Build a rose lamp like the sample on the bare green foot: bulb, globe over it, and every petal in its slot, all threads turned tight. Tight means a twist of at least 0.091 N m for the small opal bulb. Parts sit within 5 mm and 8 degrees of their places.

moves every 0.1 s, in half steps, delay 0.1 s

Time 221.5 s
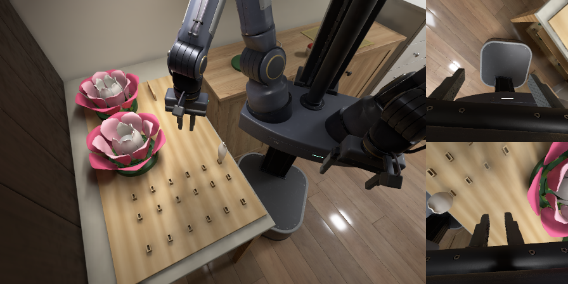C554 R483627359489599498401489500023e513515412 L585622315500600500408500539100e641514338

R624510485501442504500
R608516486500464502500
R563528490500482500500
R521536495
R502526498
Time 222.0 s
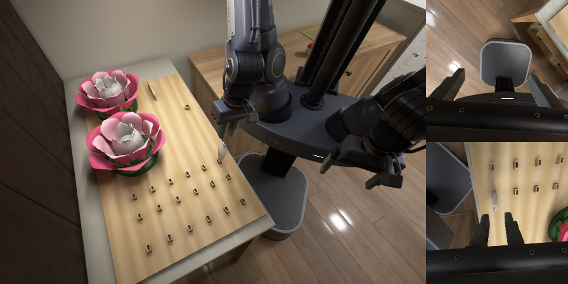C554 R511631356486599493412485456023e512515412 L585622316500600500408500539100e641514338

hold
hold
hold
R498514500
R496530499
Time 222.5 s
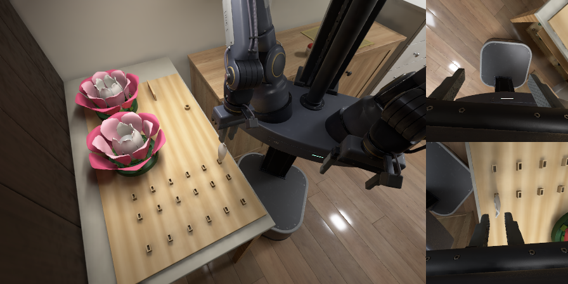C554 R511634355487599493411486456023e509516408 L585622315500600500408500539100e641514338

R493540497
R493542497e448524448
R498536498e456522457
R498526500500500502497e473516469
R500512502500500502500e488508484
